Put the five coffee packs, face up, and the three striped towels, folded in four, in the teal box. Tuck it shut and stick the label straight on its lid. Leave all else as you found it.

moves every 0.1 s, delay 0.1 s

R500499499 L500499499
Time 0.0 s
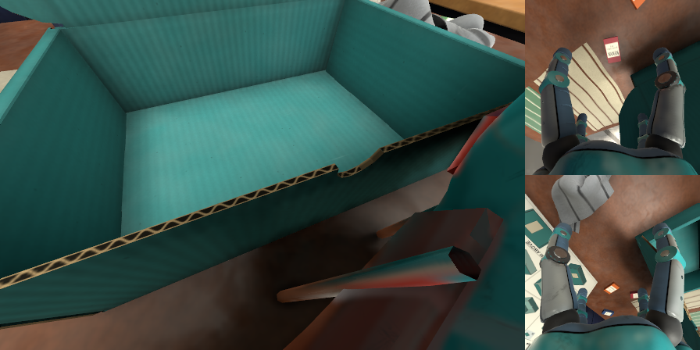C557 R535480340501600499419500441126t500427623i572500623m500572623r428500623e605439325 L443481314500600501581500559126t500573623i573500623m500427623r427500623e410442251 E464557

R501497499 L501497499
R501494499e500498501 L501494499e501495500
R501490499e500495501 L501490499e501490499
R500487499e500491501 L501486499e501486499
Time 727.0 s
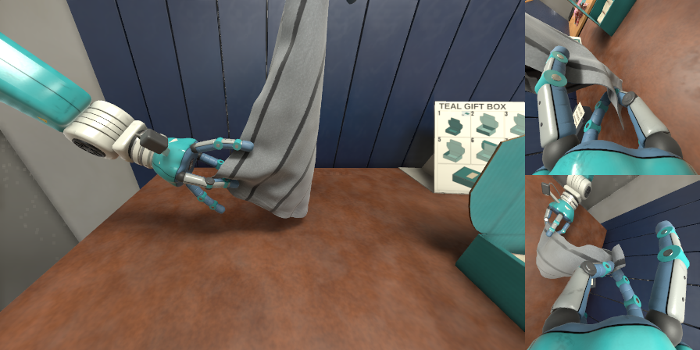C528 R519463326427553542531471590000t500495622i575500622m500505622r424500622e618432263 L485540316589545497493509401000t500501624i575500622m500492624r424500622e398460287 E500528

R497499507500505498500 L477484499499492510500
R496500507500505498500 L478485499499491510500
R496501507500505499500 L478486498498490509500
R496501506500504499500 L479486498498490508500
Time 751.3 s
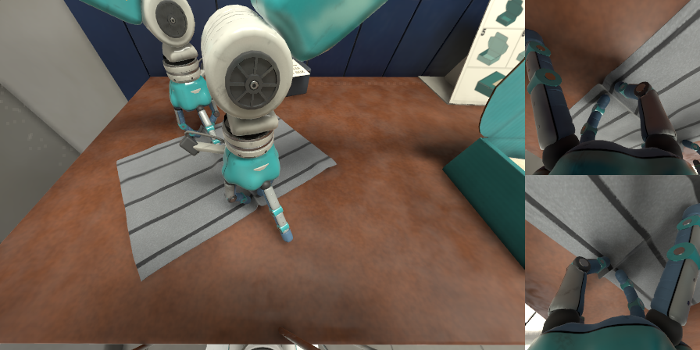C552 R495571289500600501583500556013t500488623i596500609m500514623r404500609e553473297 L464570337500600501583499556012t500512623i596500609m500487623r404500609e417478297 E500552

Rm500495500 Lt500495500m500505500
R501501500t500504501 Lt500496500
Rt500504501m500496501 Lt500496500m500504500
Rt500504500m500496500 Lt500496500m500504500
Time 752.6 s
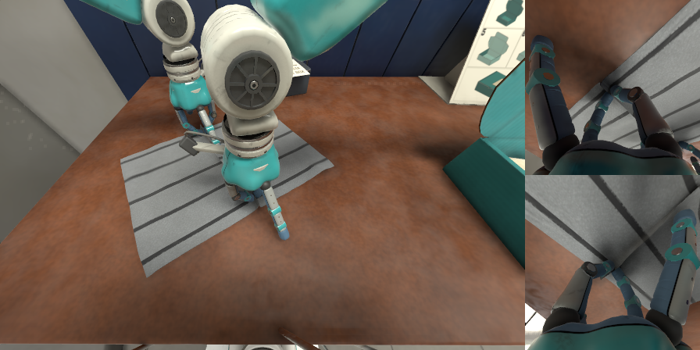C552 R495571289500600500583500556000t500495623i589500614m500507623r412500616e554473297 L465570337500600500583499556000t500505623i588500615m500493623r411500614e417478297 E500552

Ri494500504 Li494500504r506500504
R501501500i494500503 Li494500503
Ri494500503 Li494500503r504500502
Ri494500503
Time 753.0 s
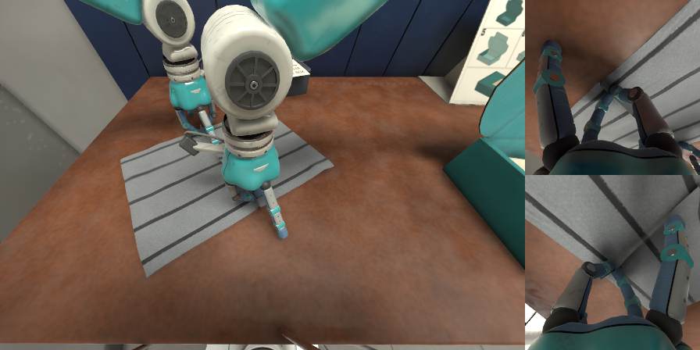C552 R496571289500600500583500556000t500495623i581500619m500507623r415500617e554473297 L465570337501600501583499556000t500505623i581500619m500493623r417500619e417478297 E500552

R501502500r501500500 Li496500502r502500501
Ri496500502 Lr503500502
Rr501500500 Lr504500502
R501501500r504500502 L499503499r502500501
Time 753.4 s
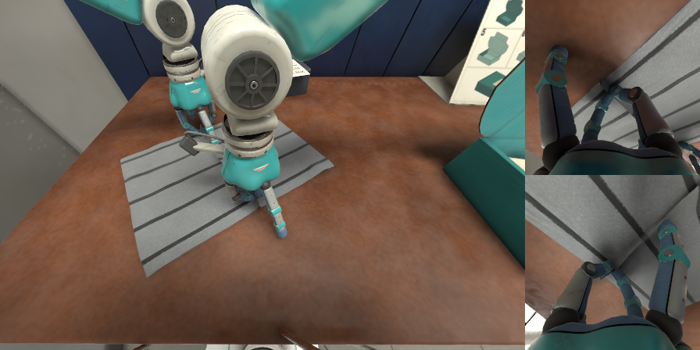C552 R495571289500600500583500556000t500495623i576500621m500507623r416500618e554473297 L465570337501600501583499556000t500505623i576500621m500493623r422500621e417478297 E500552

Rr506500503
R501502500 L499502498r501500500
Rr505500502
Rr504500502
Lr502500501
R501501500
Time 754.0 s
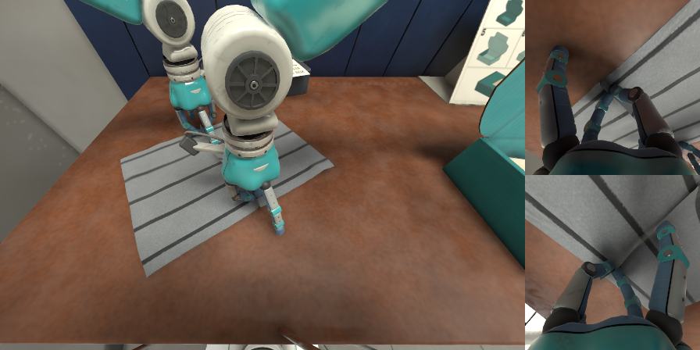C552 R496571289500600500583500556000t500495623i576500622m500507623r425500622e554473297 L465570337500600501583499556000t500505623i576500622m500493623r424500622e417478297 E500552

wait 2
R501497499500501500500 L499497499
R501491499 L499492499499501501500
R500484500500501500500 L500485499
R500479500 L500479499
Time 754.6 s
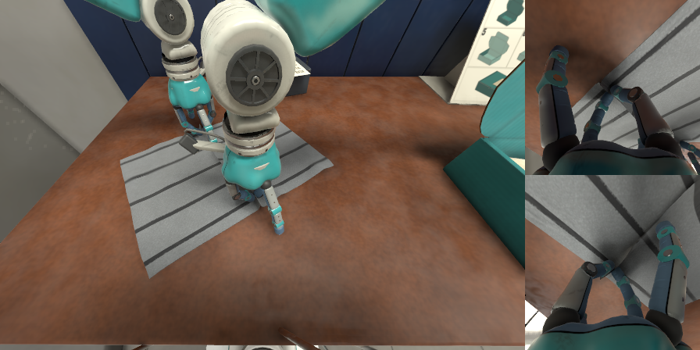C552 R496568289500600500583500555000t500495623i576500622m500507623r425500622e555470297 L464568337500600500584501555000t500505623i576500622m500493623r425500622e416476297 E500552

R499475498 L500474499500501500500
R500473499500501499500 L501472499
R502472500500500499500 L502471500500499500500
R505473501500498499500e506478501 L503472501e498491501
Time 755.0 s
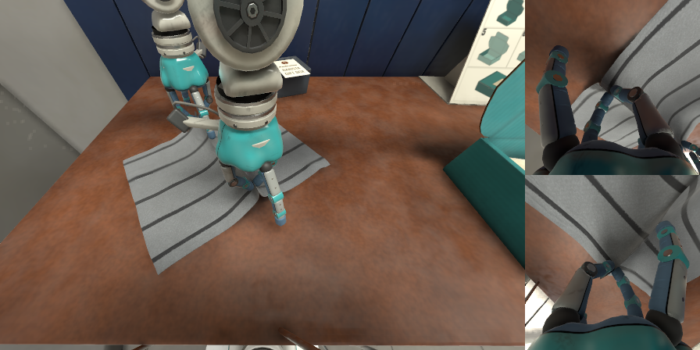C552 R496558289500600500584500554000t500495623i576500622m500507623r425500622e557463298 L465557337500600500584500554000t500505623i576500622m500493623r425500622e414468297 E500552

R509474504501497499500 L505474502501498499500e498486500
R512477506502497498500 L507477502501496498500e500483500
R515479508501496498500 L509479503502495498500
R517479510501496498500 L509480504502495498500
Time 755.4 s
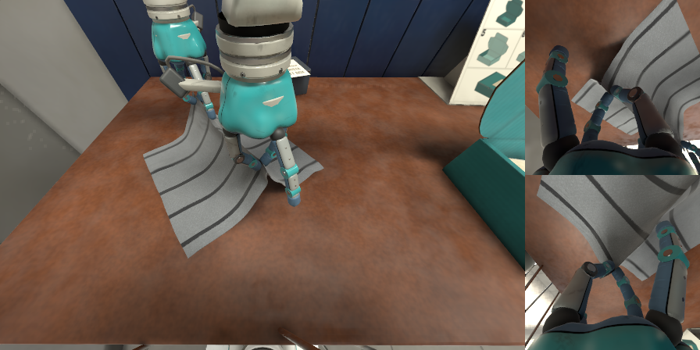C552 R500547292502600502581497558000t500495623i576500622m500507623r425500622e562454298 L467546338501600501581498558000t500505623i576500622m500493623r425500622e413462297 E500552

R518481510502495497500 L510481505502496497500
R518482510502495497500 L510482505502495497500
R518482510502495497500 L511482505502495497500
R518483511502495497500 L511482506502495498500
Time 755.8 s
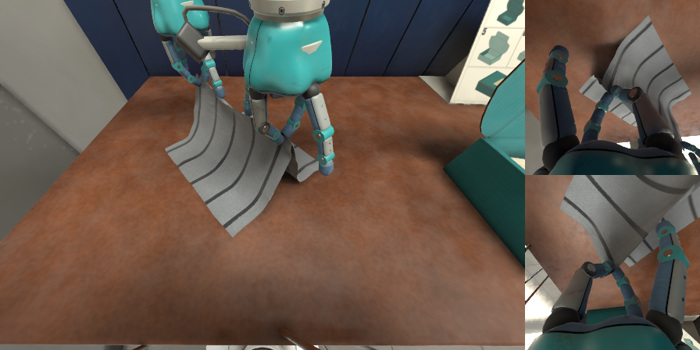C552 R508539297506600505577493564000t500495623i576500622m500507623r425500622e569447297 L472539340505600504576493564000t500505623i576500622m500493623r425500622e414459297 E500552

R517483512502496498500 L511483506502496498500
R516482513502496498500e514485496 L510483507502496498500
R516483513502496498500e512486496 L510483508502496498500
R516484514502496497500 L510483509502496498500
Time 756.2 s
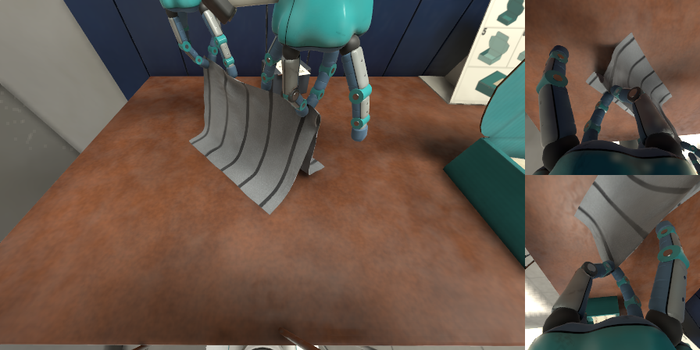C552 R516532303509599508572488569000t500495623i576500622m500507623r425500622e575441295 L476532344508599508572489569000t500505623i576500622m500493623r425500622e417456298 E500552

R516484515502496498500 L511484510502496498500
R516484516502496498500 L511485511503496498500
R516485517502496498500 L510485511503496498500
R515486518503496498500 L510486512502496498500
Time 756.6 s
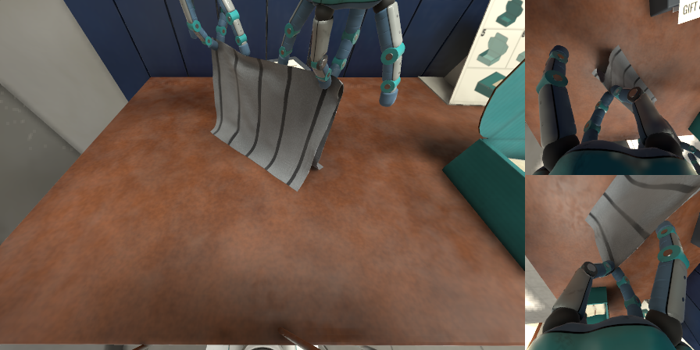C552 R523526310511599512567484573000t500495623i576500622m500507623r425500622e582438293 L481526349511599512567484573000t500505623i576500622m500493623r425500622e421454298 E500552

R515487518503497498500 L511487513502496498500
R515488518502497498500 L511488513503497498500
R513489516502497498500 L509489512502497499500
R510491514502497499500 L508491510502497499500
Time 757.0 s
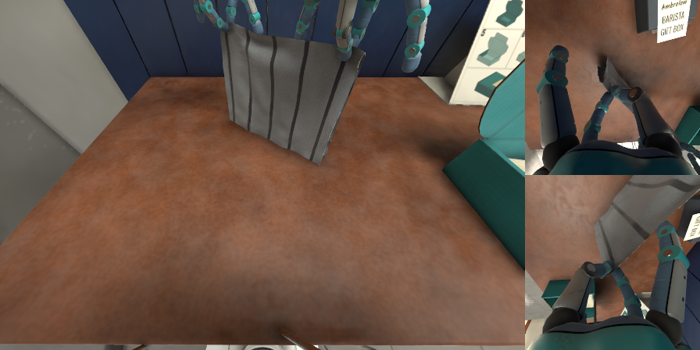C552 R530521319513598516562480575000t500495623i576500622m500507623r425500622e586436292 L486521355513598515562480576000t500505623i576500622m500493623r425500622e427454299 E500552

R508493511 L506494507
R506495507501499499500 L504495505501499499500
hold
L500498500
